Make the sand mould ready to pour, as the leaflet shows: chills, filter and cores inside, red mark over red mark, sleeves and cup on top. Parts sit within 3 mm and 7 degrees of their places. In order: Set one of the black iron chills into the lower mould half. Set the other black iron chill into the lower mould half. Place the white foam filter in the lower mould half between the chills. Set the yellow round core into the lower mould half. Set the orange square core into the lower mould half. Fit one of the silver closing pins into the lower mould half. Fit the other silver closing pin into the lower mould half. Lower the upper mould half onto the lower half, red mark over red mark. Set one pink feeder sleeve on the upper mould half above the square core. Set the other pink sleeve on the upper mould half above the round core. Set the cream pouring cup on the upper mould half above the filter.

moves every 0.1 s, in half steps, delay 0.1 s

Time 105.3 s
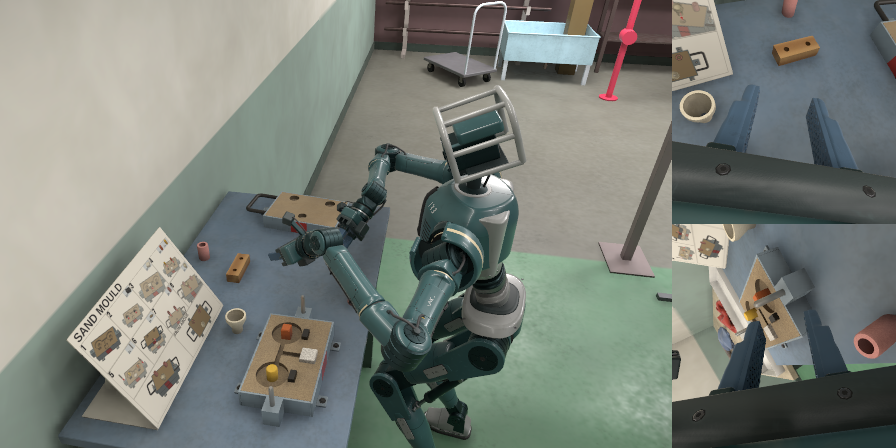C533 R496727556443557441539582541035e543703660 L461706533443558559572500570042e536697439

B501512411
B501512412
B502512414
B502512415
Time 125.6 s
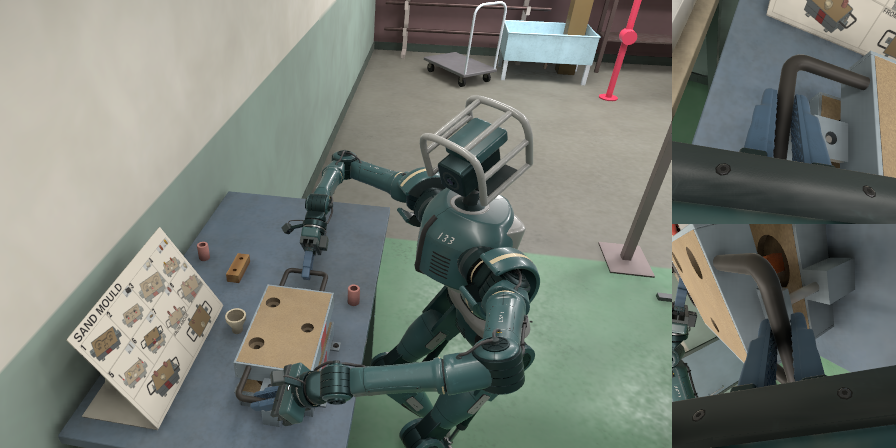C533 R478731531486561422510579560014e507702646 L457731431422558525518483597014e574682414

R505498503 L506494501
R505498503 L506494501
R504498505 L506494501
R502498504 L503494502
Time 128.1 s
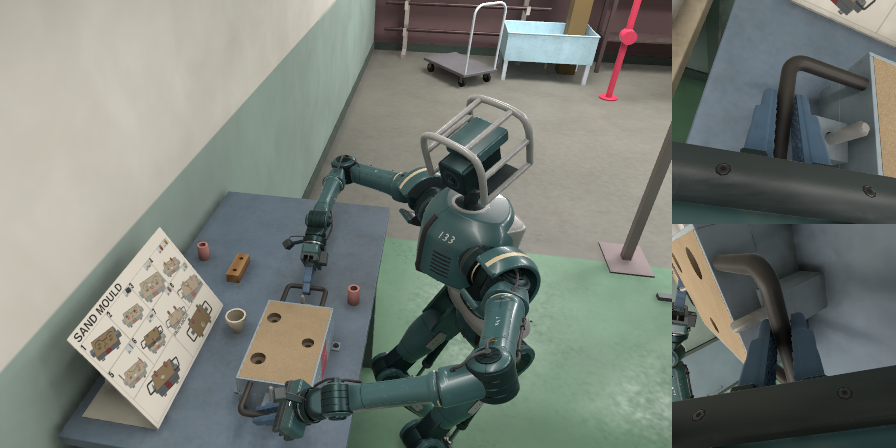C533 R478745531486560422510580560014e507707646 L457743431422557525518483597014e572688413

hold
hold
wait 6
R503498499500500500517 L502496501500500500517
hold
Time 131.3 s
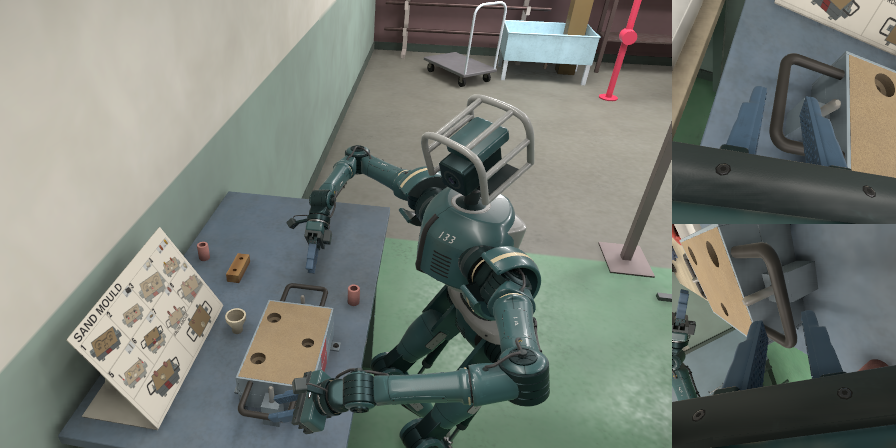C533 R481735544486560421510580559031e517703656 L468730426422557525518483597031e585686410

R497474505501500506500 L505474510500504500500
R494448510503498511500 L511452528500508500527
R490446520505496519500 L523458561497516501500
R483462527506494528500 L533484591494526501500
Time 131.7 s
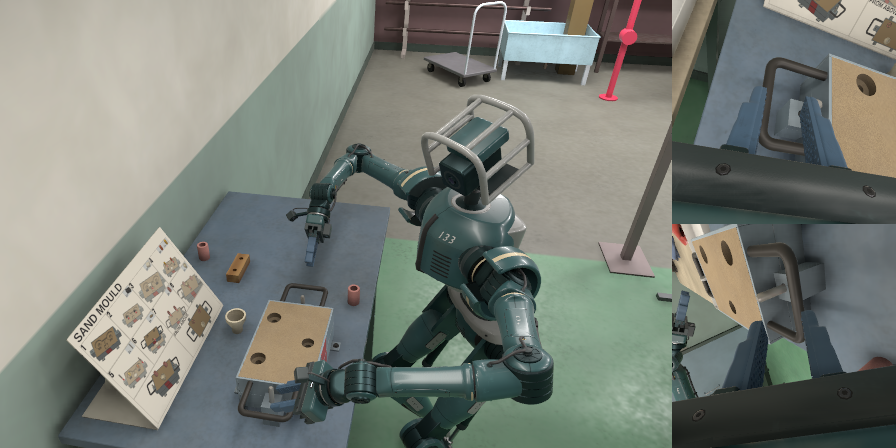C533 R480728545483560422505580560031e518701656 L469724430422557528522483596035e586684410

R479474534508492533500 L540500607494530501500
R478478536508492536500 L543504609496530502500
R478480536511494535500 L543504609496532502500e502494501
R476478535514494535500 L542504611496532502500
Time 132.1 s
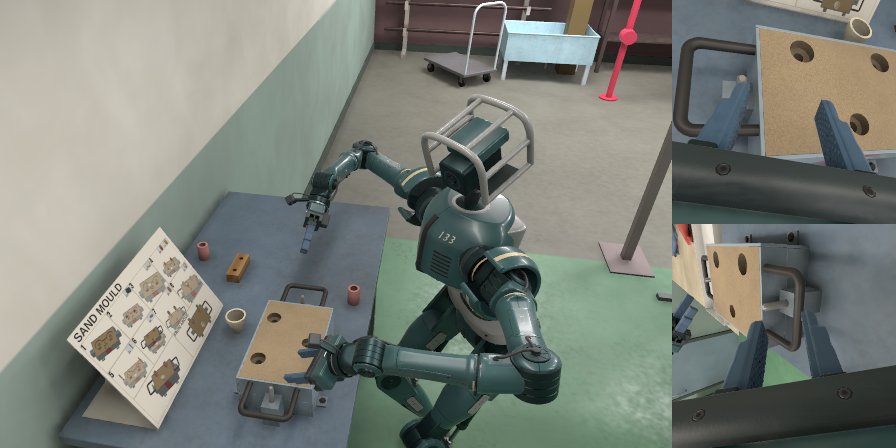C533 R475723552473560425483574565031e523700660 L478724452429557541542487590058e589684410

R476478535514494535500 L542506611496532502500
R478480536515494533500 L545506610497532501500
R480480537515492533500 L545504610496532502500
R478480536516492531500 L543506609496530502500
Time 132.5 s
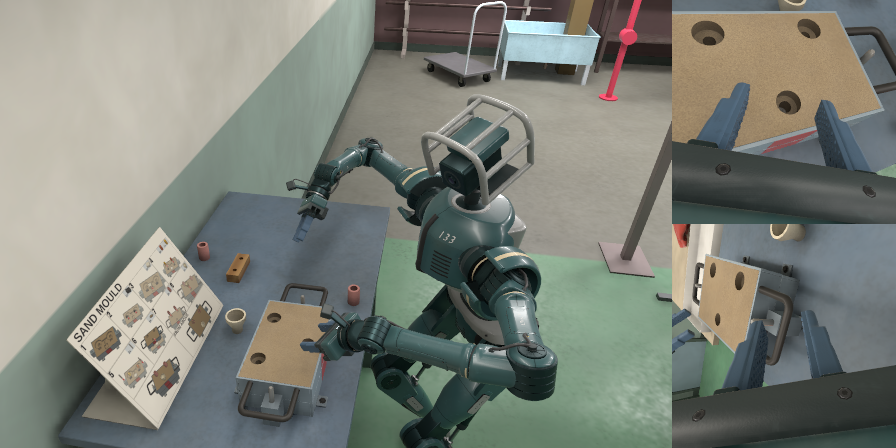C533 R471718560461559429463560571031e527699663 L487725475440558555562491578058e587682410

R478480536518494532500 L543506609496530502500e464480513
R478480536519494530500 L543504609496532502500e457478516
R480478537522494530500 L546504608498532503500e452478520
R480478537522494530500 L546506608498532503500
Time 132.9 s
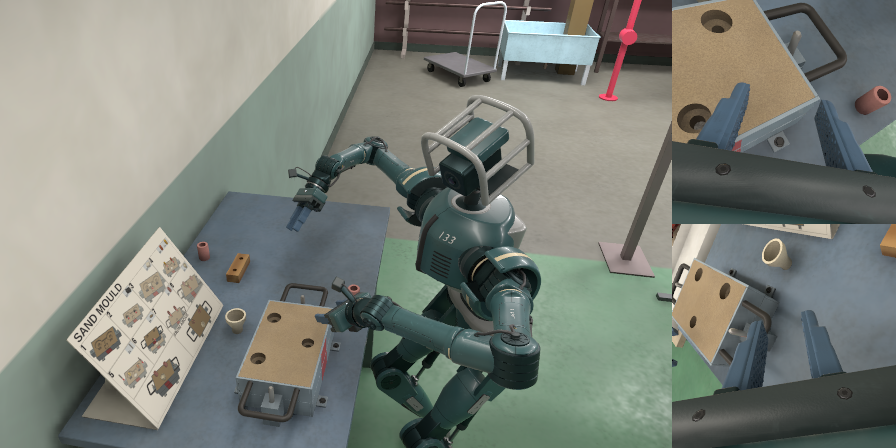C533 R467715566453558434449543575031e532698665 L495727495450559564576494565058e580678413

R478478536523492528500 L546508608498532503500
R478482536522492525500 L544510607498530503500
R479482534522494525500 L545518606498530503500
R484484530520496522500 L545526603500530504500
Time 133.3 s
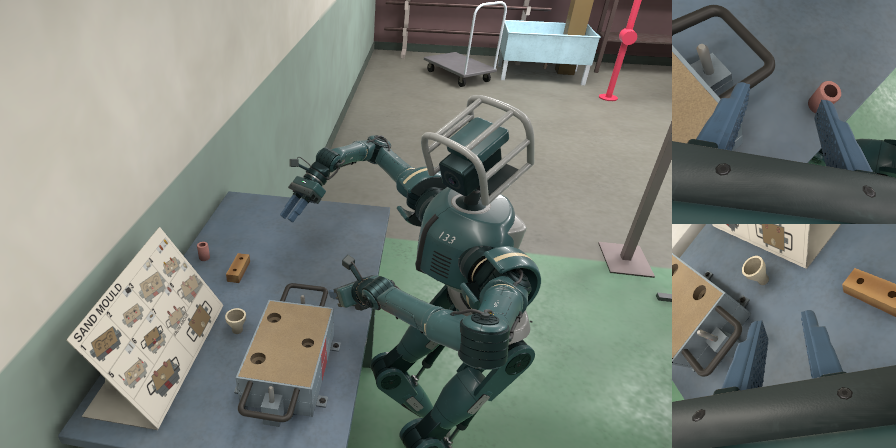C533 R462710575443558442438516577031e534698666 L506729520466559573590497544058e567673419

R488486523516496517500 L538538587500526504500
R489490517513496513500 L529550567501520503500
R494494510 L518552544499512502500
L510548525499506502500
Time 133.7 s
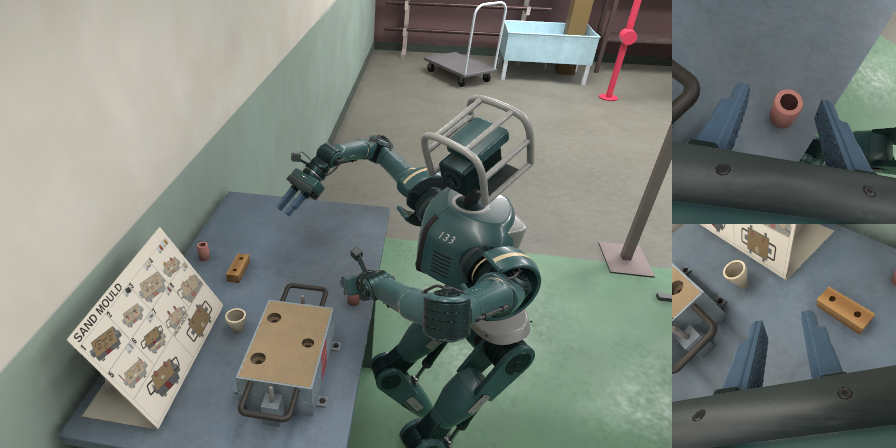C533 R459707580438557446434500575031e536698666 L514738537478559578596499528058e552669431

L504528509
hold
hold
hold
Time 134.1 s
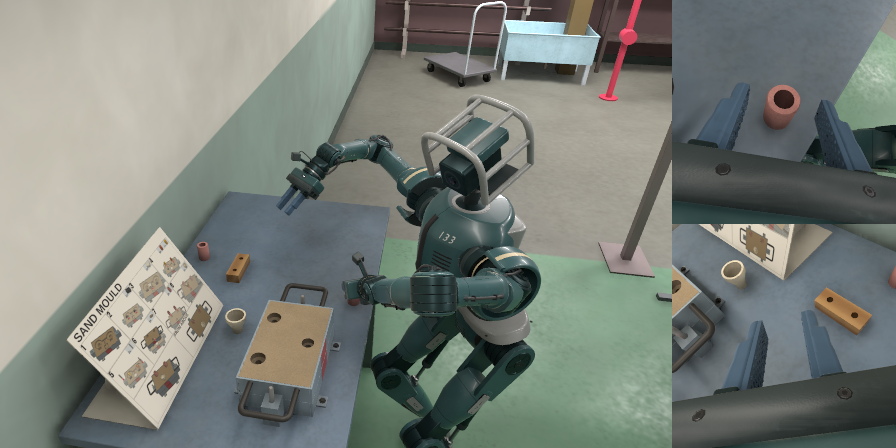C533 R459707580438557446434500576031e536698666 L514743539478559578596500527058e546664440

L501518510501500498500
L501538522
L497546528500502500500
L495544527
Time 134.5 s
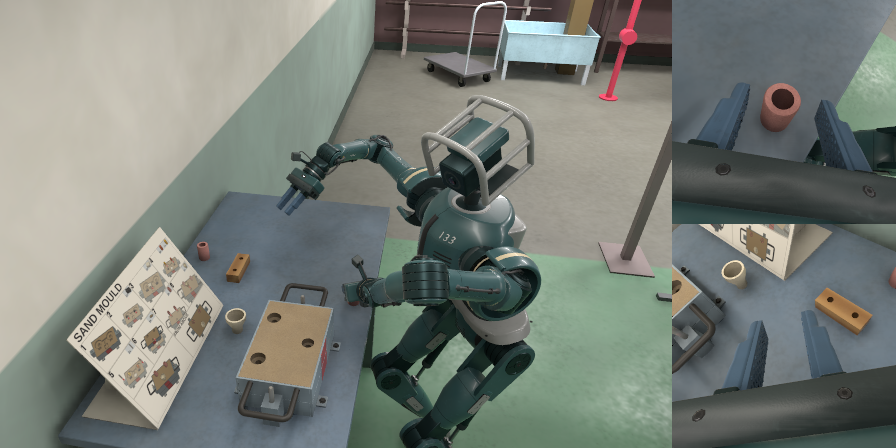C533 R459707580438557446435500576031e536698666 L514748541479559578596500527058e543662447

L495536523
L496526518
L497516512
L499508506
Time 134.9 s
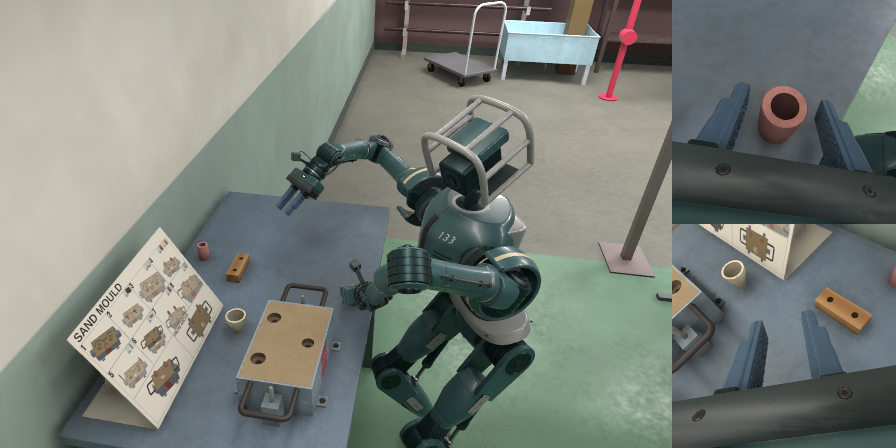C533 R459707580438557446435500576031e536698666 L513754546479559578597500526058e536663457

L499502502
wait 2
L500500500500500500466
L500502500
hold
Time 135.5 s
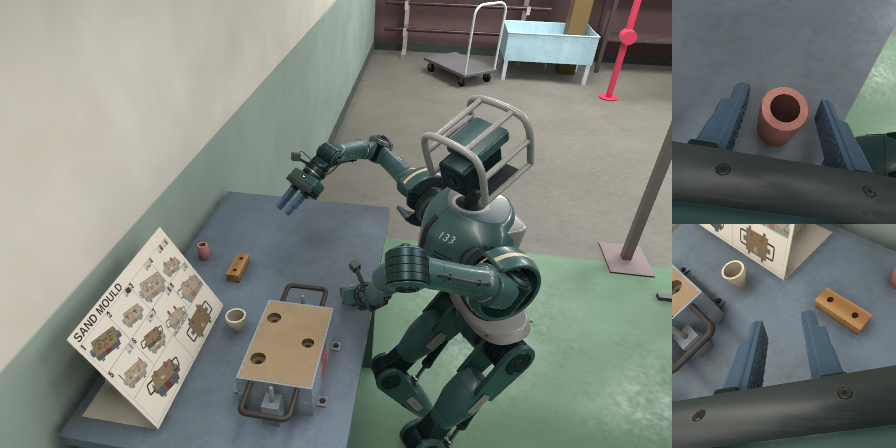C533 R459707580438557446434500576031e536698666 L513755546479559578597500526057e535664459

hold
hold
hold
hold
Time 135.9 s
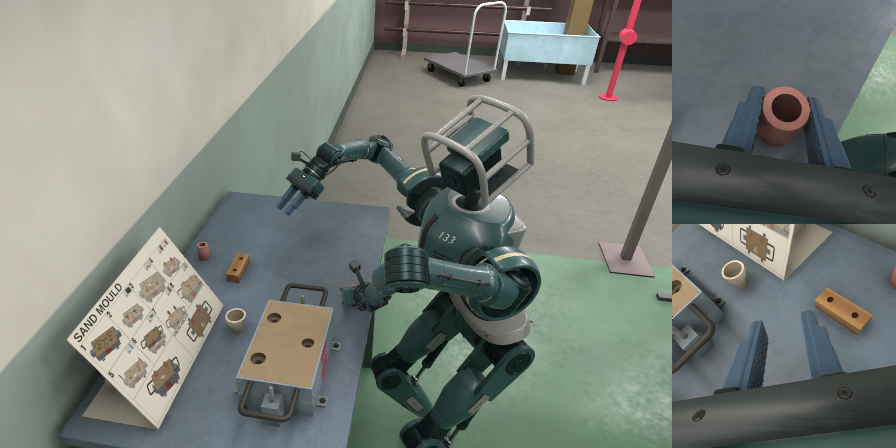C533 R459707580438557446434500576031e536698666 L513756546479559578597500526035e535664459

hold
L500468500500498500500
L497436498
L489410491500496500500
L478400482500492500500
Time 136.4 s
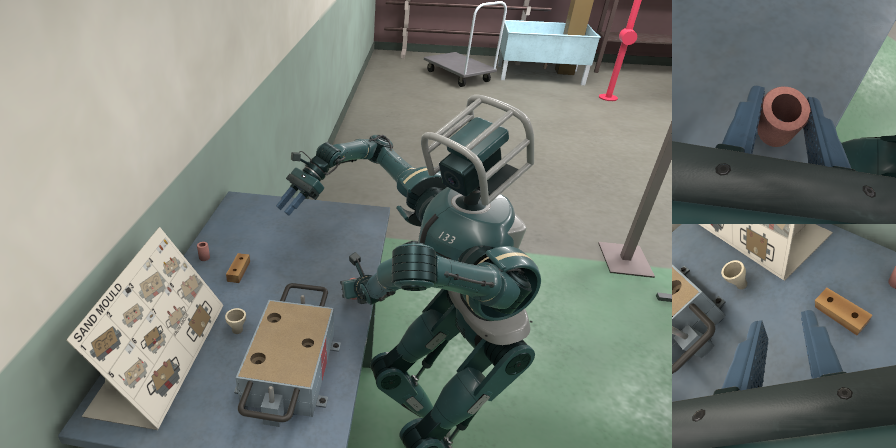C533 R459707580438557446434500576031e536698666 L513749546478559578596500527035e539660456

L462402467500484500500
L447414456501478498500
L432432443501472498500
L421448434500468500500
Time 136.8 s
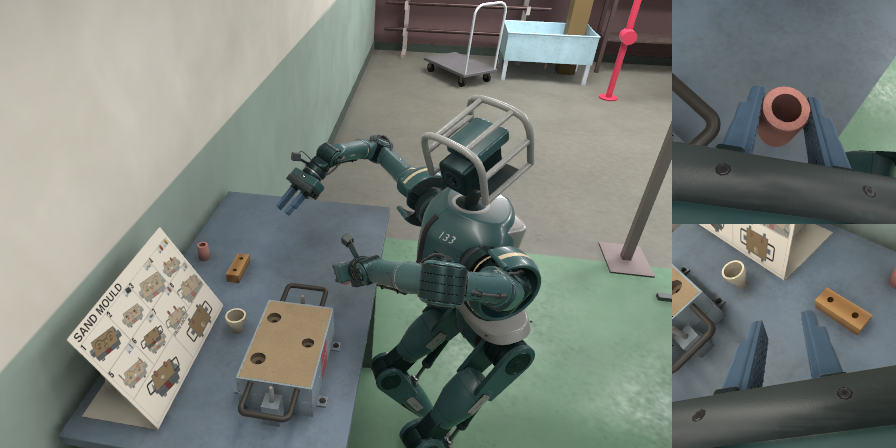C533 R459707580438557446434500576031e536698667 L504728539469559574592499539035e550658441

L415466428500466500500
L411480424500464500500
L409492423500462500500
L409496423500462500500
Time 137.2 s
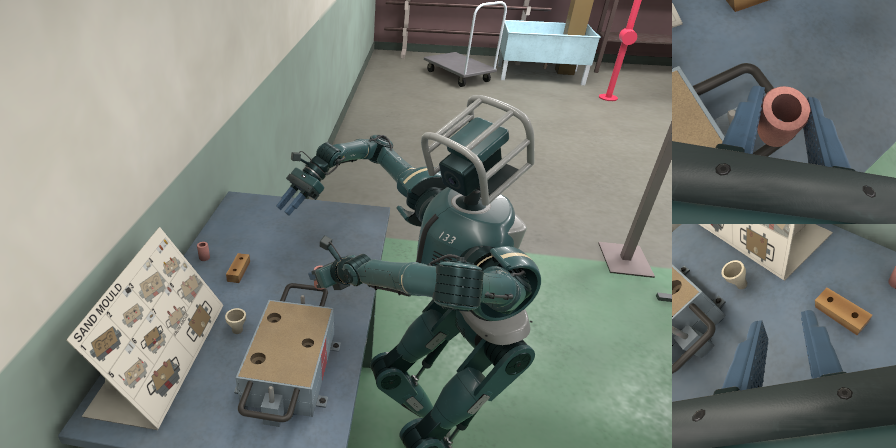C533 R459707580438557446434500576031e536698667 L486721524451559564579499561035e556656437

L409498423500462500500
L409500423500462500500
L418506431497466501500
L431512441497470501500
